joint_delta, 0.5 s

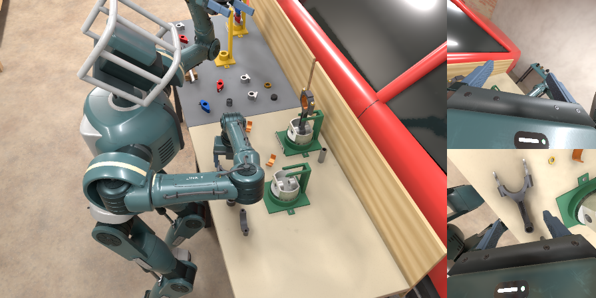R joints 92 -5 -105 100 90 -75 -168, 301 99 112, -1 -1 -100, 100 4 -1, 86. L joints 51 59 35 130 -77 90 43, 302 294 582, 79 -60 -7, -54 -76 37, 110. Torso joints 397. Base. Camera 344 -733 1170, -5 65 -76, 100 9 0

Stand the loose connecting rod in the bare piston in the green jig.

R469496472487466525500460 B500500500
